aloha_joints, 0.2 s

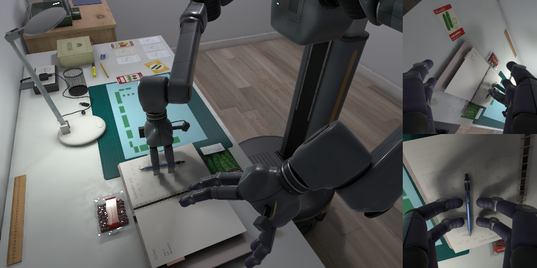R joints 76 -15 -102 46 89 -67 -19, 671 239 23, 2 14 -99, 15 98 14, 24, tips 22 -21 156, 22 21 156, -22 21 156, -22 -21 155. L joints 45 93 -61 78 -53 52 -77, 633 601 200, 51 -28 -81, 53 -65 55, 151, tips 22 87 176, 22 -87 176, -22 -88 176, -22 88 176. Torso joints 618. Camera 797 912 727, -27 -72 -64, -93 36 0
[0.779, 1.623, -1.064, 1.355, -0.932, 0.902, -1.347, 1.00, 0.022, 0.087, 0.176, 0.022, -0.087, 0.176, -0.022, -0.088, 0.176, -0.022, 0.088, 0.176, 1.329, -0.254, -1.778, 0.809, 1.546, -1.173, -0.340, 0.16, 0.022, -0.021, 0.156, 0.022, 0.021, 0.156, -0.022, 0.021, 0.156, -0.022, -0.021, 0.155, 0.618]

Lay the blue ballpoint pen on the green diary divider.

[0.779, 1.623, -1.064, 1.355, -0.932, 0.902, -1.348, 1.00, 0.022, 0.087, 0.176, 0.022, -0.087, 0.176, -0.022, -0.088, 0.176, -0.022, 0.087, 0.175, 1.332, -0.251, -1.777, 0.816, 1.545, -1.175, -0.337, 0.16, 0.022, -0.021, 0.156, 0.022, 0.022, 0.156, -0.022, 0.021, 0.156, -0.022, -0.021, 0.155, 0.618]
